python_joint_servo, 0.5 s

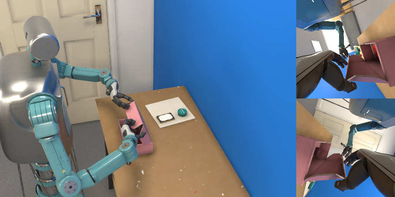R joints 10 27 -11 106 100 -58 -135, 458 -105 975, 76 56 -34, -50 83 24, 62, tips 15 9 124, 22 85 126, 5 85 125. L joints 19 42 -31 106 116 -41 -142, 460 98 976, 75 -57 -34, 52 82 -23, 62, tips 15 -8 124, 22 -86 126, 4 -85 125. Torso joints 356. Base. Camera 146 -1442 2183, 21 77 -60, 97 -26 0
right.servo_j([0.173, 0.471, -0.199, 1.858, 1.746, -1.015, -2.350])
right.gripper.move(0.062)
right.move_thumb(0.015, 0.009, 0.124)
right.move_index(0.022, 0.085, 0.126)
right.move_middle(0.005, 0.085, 0.125)
left.servo_j([0.323, 0.731, -0.536, 1.847, 2.031, -0.722, -2.471])
left.gripper.move(0.062)
left.move_thumb(0.015, -0.008, 0.124)
left.move_index(0.022, -0.086, 0.126)
left.move_middle(0.004, -0.085, 0.125)
torso.move(0.356)
base.move(0.000, 0.000, 0.000)

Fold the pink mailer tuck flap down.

right.servo_j([0.278, 0.531, -0.244, 1.831, 1.739, -1.054, -1.929])
right.gripper.move(0.066)
right.move_thumb(0.015, 0.006, 0.124)
right.move_index(0.022, 0.086, 0.125)
right.move_middle(0.005, 0.087, 0.125)
left.servo_j([0.458, 0.793, -0.626, 1.823, 2.044, -0.740, -2.058])
left.gripper.move(0.066)
left.move_thumb(0.015, -0.006, 0.124)
left.move_index(0.021, -0.087, 0.125)
left.move_middle(0.004, -0.088, 0.125)
